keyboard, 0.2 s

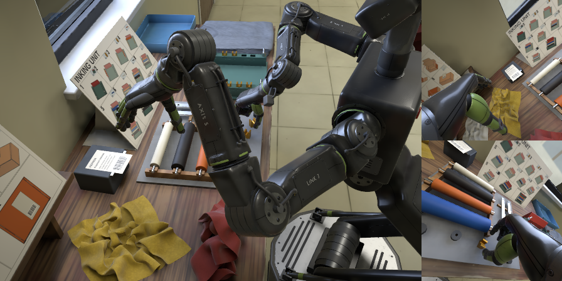R 81 760 908, 0 100 1, -92 0 40, 23, tips 16 21 124, 15 73 125, 6 43 74, -10 40 66, -22 39 59. L -144 500 606, -1 100 0, 96 1 -29, 96, tips 15 12 123, 21 -106 124, 4 -106 125, -13 -107 122, -28 -104 102. Base. Camera 829, -3 67 74, 100 5 0

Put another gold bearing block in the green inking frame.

R> d1 f6 s1 e1 x1
